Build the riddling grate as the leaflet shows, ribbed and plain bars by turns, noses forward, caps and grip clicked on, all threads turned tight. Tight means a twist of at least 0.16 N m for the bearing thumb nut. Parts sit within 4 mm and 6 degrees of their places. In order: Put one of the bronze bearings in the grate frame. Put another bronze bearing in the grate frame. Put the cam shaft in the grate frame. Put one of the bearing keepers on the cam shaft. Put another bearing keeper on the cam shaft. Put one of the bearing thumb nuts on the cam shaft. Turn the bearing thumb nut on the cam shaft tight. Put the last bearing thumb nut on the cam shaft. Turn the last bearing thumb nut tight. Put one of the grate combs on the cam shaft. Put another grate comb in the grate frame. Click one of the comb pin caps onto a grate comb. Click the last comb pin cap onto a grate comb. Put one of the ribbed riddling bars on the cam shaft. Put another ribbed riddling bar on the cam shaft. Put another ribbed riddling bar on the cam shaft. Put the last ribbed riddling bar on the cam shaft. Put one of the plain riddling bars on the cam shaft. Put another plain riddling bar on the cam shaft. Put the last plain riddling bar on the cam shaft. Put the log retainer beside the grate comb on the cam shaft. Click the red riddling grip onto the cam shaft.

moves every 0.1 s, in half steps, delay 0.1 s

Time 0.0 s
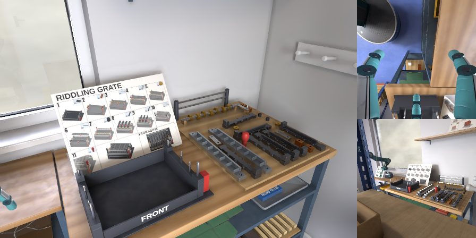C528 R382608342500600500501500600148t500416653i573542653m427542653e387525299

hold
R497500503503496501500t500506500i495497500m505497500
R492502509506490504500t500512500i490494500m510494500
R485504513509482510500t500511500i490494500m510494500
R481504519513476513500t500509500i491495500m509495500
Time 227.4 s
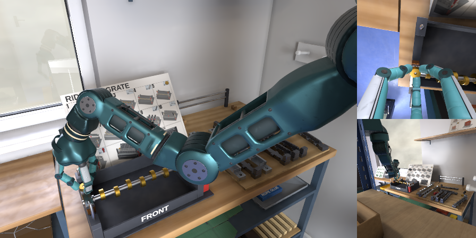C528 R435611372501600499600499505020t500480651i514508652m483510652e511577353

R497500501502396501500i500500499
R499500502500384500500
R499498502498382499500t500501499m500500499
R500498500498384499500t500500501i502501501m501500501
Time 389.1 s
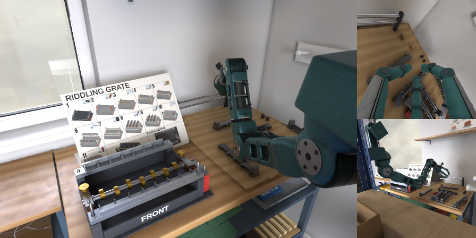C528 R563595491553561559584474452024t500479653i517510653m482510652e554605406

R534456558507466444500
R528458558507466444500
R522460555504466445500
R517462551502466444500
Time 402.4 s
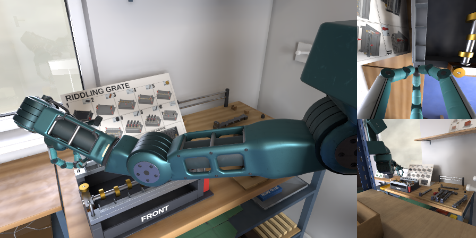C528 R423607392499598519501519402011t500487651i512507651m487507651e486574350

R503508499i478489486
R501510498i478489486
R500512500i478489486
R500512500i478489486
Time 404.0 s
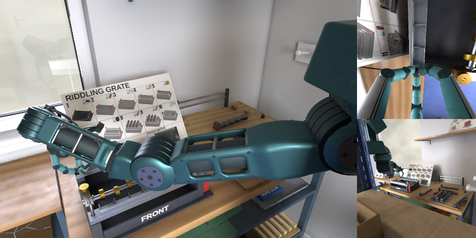C528 R424613392498598521501521402011t500487651i511507650m487507651e487577350

R498546499
R494506504500500500500
hold
hold
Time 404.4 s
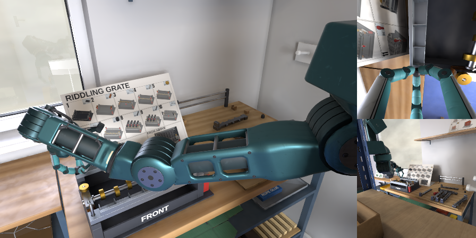C528 R424612392498598521501521402011t500487651i512507650m488507651e487577350

hold
R495508502500500500500
hold
R497504501
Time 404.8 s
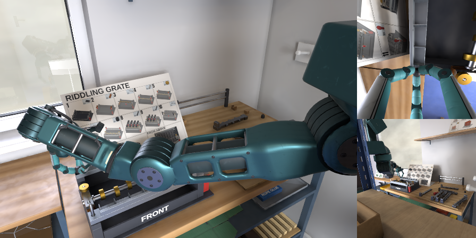C528 R424612392498598521501521402011t500487651i512507650m487507651e487577350

hold
hold
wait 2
R499502502
hold
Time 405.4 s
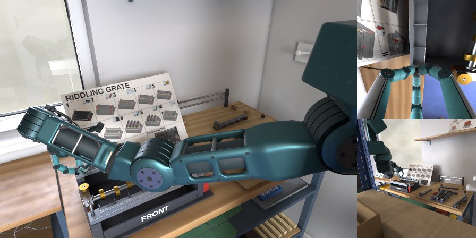C528 R424612392498598521501521402011t500487651i512507650m487507651e487577350

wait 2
Rt500510495i487492493m514492492
Rt500502499i498499499m503498499
Rt500499500i501500500m499500500
Rt500498500i501501500m499501500
hold
R500502500
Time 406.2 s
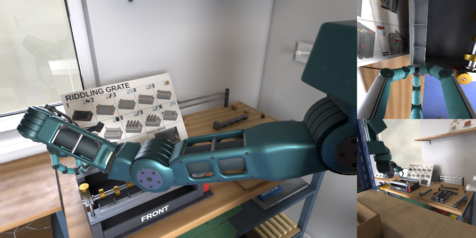C528 R424612392498598521501521402014t500486651i513508650m486508652e487578350

R499498502
R497486501t500499500
R500468504t500494500i504502500m497502500
R511448511t500491500i507504500m494503500
R529440523t500492501i507504501m494503501
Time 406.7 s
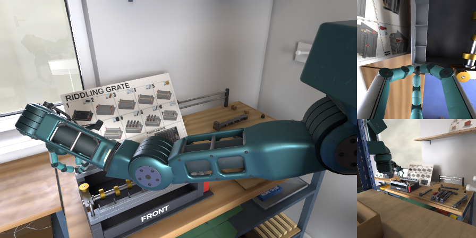C528 R423609392498598521501521402017t500484651i515509651m485509652e487576350

R552442542i504502502
R571452559
R579464571
R580474578
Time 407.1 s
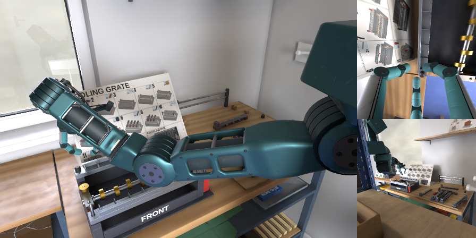C528 R433598400498598521501521402031t500476652i521512652m480512652e489579355

R578480581
R575482584501502498500
R573486584
R574488586503502499500
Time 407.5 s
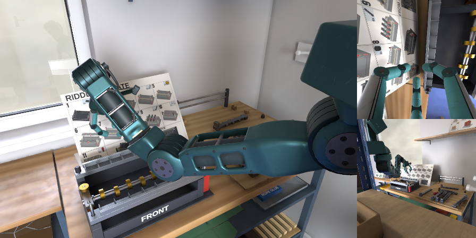C528 R449593416498598521501521402031t500476652i521512653m480512652e495584366

R573490588
R572492590502502501500
R571494589502502501500
R573496588504502500500
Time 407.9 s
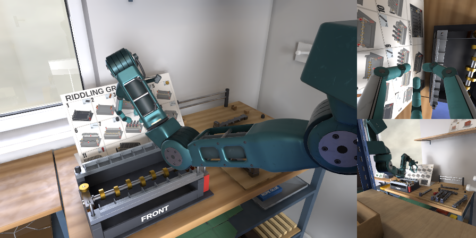C528 R464591435498598522499522402031t500476652i521512653m480512652e503586378

R574496586504504500500
R575496584504504500500
R576496582504504500500
R579498580504504500500
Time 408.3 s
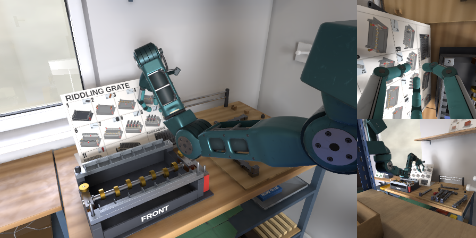C528 R480590453499597524497524403031t500476652i521512653m480512652e512586389

R582498577504504500500
R586500574506504501500
R589500571506504501500
R592502565506506501500
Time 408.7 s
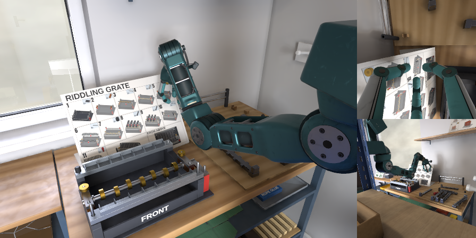C528 R497590469500596527495527404031t500476652i521512653m480512652e522586398

R595500563506506501500
R597502557507506499500
R602504550509506499500
R605508545509506499500
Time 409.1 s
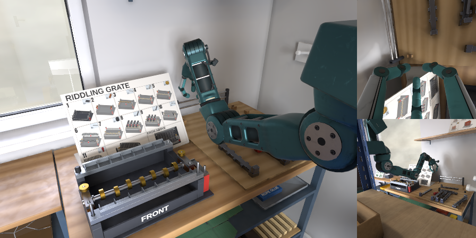C528 R516590482501595531491531405031t500476652i521512653m480512652e534586404

R605508540509508499500
R605508539509508499500
R607510535510508498500
R608512531510508498500
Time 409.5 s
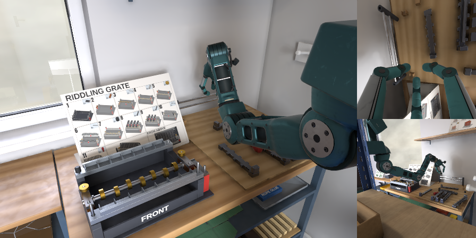C528 R538591491503593537486537408031t500476652i521512653m480512652e547589407

R608516527510508498500
R608518527512510498500
R607520529512510498500
R606526528512510498500
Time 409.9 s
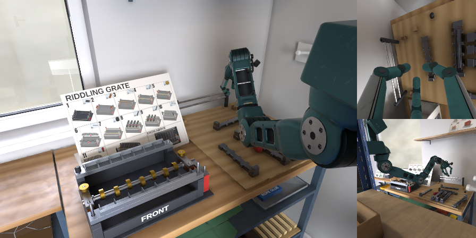C528 R561594498507590543481544412031t500476652i521512653m480512652e559593407

R606530528512510498500
R602534531512510497500
R600542532511512496500
R591552532511510496500
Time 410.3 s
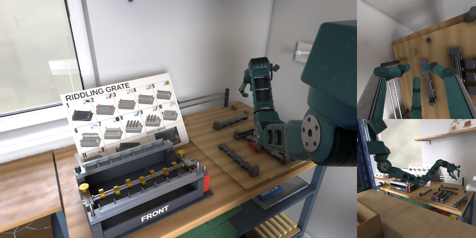C528 R583600504511586549476551417031t500476652i521512653m480512652e570596406

R580564532510508498500
R564570528507506499500
R543570521
R523564512
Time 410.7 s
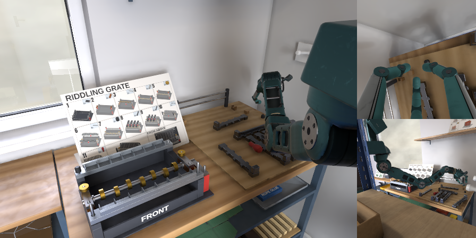C528 R600613510516583553472555422031t500476652i521512653m480512652e577597405

R508550506
R501534503
R499516502
hold
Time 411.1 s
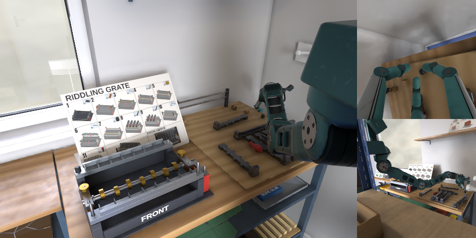C528 R604623512516583554471556422031t500476652i521512653m480512652e578598404

hold
hold
hold
R494506504499500497500
R490516509500500496500
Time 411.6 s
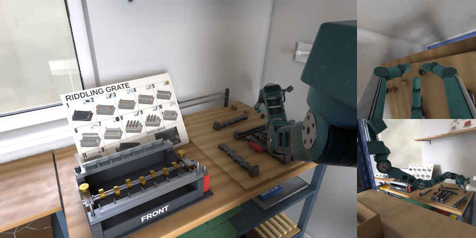C528 R604624512516583554472556422031t500476652i521512653m480512652e578598404

R487524510500500496500
R491530507
R496524505
R499518502
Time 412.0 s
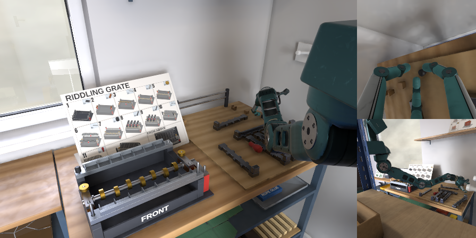C528 R601629514518583553473556422031t500476652i521512653m480512652e577597404

hold
hold
Ri501500500
R500502500t500504501i496497500m504498500
Rt500510501
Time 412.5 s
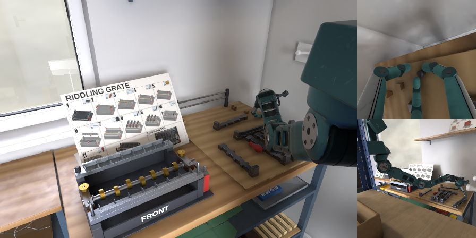C528 R601631514518582553473557422031t500476652i520512653m480512652e577597404

Rt500507500m504497500
Rt500506500i495497500m504497500
Rm504497500
Rt500503499i496498498m503498498
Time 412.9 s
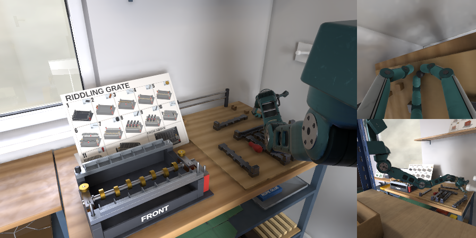C528 R602631514518583553473556422018t500484653i516509653m484509653e577597404

Rt500507496i491495494m509495494
Rt500501500i497498499m503498499
Rt500498501i497498500m503498500
Rm504498501
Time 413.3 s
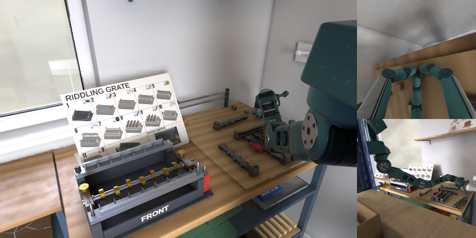C528 R602631514518583553473556422014t500488651i515509652m485509652e577597404

Ri496498500
Ri495497499m505497499
Rm505497498
Ri494497498m506497498
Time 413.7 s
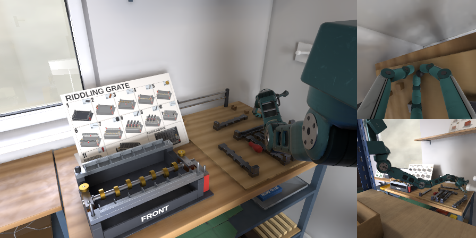C528 R601631514518582553473557422016t500486652i515509654m485509654e577597404

R500498500i494496497m506496497
R500490500m507496497e500490500
R500480500i493496496m507496496e500478500
R500470500m508496496e500468500
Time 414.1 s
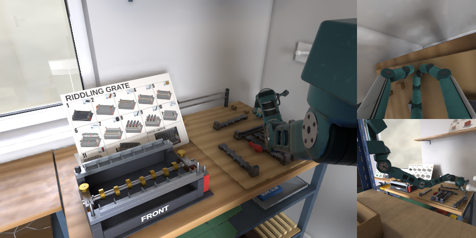C528 R602630514518583553473556422016t500485652i515508654m485508654e577597404

R501462498i492496496e500462500
R500454500m508495496e500456500
R500446500m509495495e499454502
R498446499i491495495e499454502
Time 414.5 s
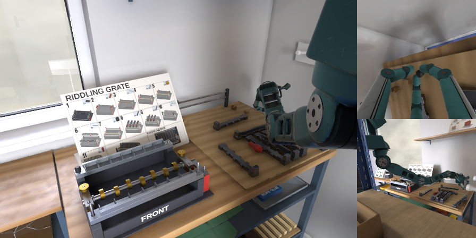C528 R602621514518582553473557422016t500485652i515508654m486508654e577589404

R498448499e499454502
R500454500i490494495m509495495e499454502
R500456500i490494495e499456502
R500456500m510494495e500456500
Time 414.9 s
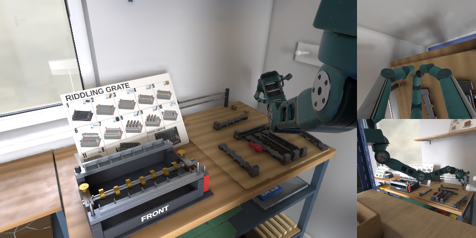C528 R601610514518582553473557422015t500485652i514508653m486508653e577580405

R500454500i489494494m510494494e500454500
R500458500e500454500
R500456500i489493494m511494494e500454500
R501454498e500456500
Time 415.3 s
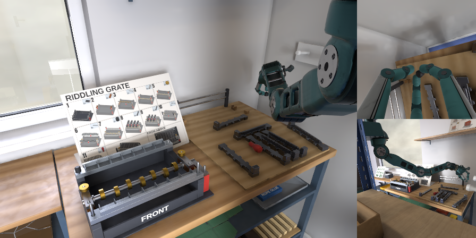C528 R601601514518582553473557422015t500485652i514508653m486508653e577570405

R500452500i488493494m512493494e500454500
R500454500e499454502
R500456500e499454502
R500454500i487493493m513493494e500454500
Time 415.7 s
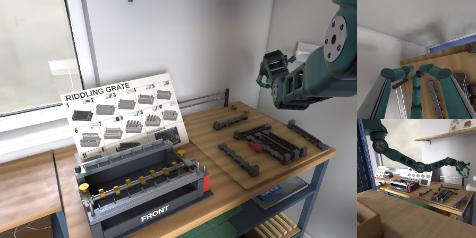C528 R602591514518583553473556422015t500485652i514508653m486508653e577561405

R500454500e500454500
R500456500i487492493m513492494e500454500
R500456500m514492493e500456500
R500458500i486492493e500458500
